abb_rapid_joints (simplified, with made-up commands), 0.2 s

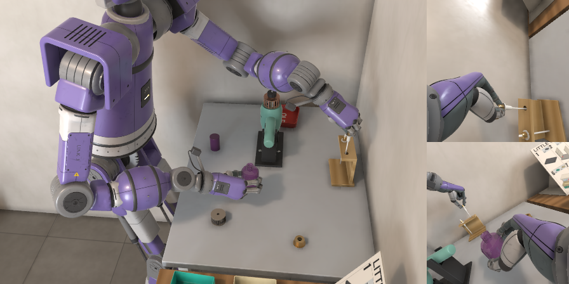R joints 3 28 -44 108 -32 -18 120, 339 25 87, 24 85 -47, 96 -27 0, 46, tips 15 16 124, 24 77 126, 6 77 125, -10 42 58. L joints 48 27 -35 97 11 -69 -5, 586 193 201, 31 44 -84, -85 52 -4, 1, tips 15 -34 124, 16 -55 126, 6 -44 68, -10 -41 59. Torso joints 510. Base. Camera 676 -915 1075, -33 69 -65, 92 39 -5
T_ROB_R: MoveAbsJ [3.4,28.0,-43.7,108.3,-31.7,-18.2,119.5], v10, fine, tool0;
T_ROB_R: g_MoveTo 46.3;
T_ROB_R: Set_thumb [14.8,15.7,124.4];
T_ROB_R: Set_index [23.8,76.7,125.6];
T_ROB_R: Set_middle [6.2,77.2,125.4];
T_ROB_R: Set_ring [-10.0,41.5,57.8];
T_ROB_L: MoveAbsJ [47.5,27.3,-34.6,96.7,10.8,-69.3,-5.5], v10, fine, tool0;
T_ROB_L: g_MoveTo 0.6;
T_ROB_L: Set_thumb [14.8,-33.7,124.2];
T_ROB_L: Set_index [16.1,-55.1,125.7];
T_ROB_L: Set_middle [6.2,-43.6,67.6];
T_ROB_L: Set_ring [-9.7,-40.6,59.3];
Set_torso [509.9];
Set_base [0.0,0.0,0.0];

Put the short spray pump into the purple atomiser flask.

T_ROB_R: MoveAbsJ [-0.3,21.8,-34.4,104.8,-36.0,-18.1,121.1], v300, fine, tool0;
T_ROB_R: g_MoveTo 31.3;
T_ROB_R: Set_thumb [16.6,30.5,122.3];
T_ROB_R: Set_index [23.3,69.8,124.6];
T_ROB_R: Set_middle [6.1,70.1,123.9];
T_ROB_R: Set_ring [-9.9,41.8,56.3];
T_ROB_L: MoveAbsJ [47.5,28.6,-34.7,103.3,13.8,-73.0,-7.3], v200, fine, tool0;
T_ROB_L: g_MoveTo 0.0;
T_ROB_L: Set_thumb [16.3,-48.5,119.1];
T_ROB_L: Set_index [18.4,-40.2,119.7];
T_ROB_L: Set_middle [6.1,-43.6,65.3];
T_ROB_L: Set_ring [-9.7,-41.6,57.0];
Set_base [-0.2,0.0,0.0];
